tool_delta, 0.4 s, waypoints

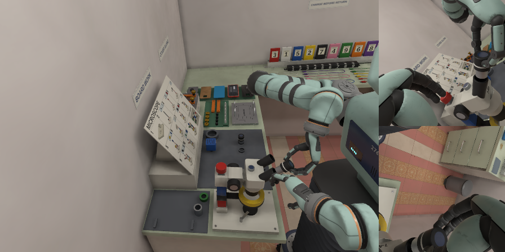R 238 564 485, -73 68 9, 34 48 -81, 24, tips 13 21 104, 18 57 105, 3 57 105. L 183 556 380, -22 88 42, 40 47 -79, 54, tips 12 -6 105, 17 -73 105, 3 -73 105. Base. Camera 1681, -8 62 78, 99 12 0

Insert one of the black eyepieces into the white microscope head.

R500499501500500500486t501515496i499490497m500495499 L500499501500500500501t500500500i500500500m500500500 B500500500
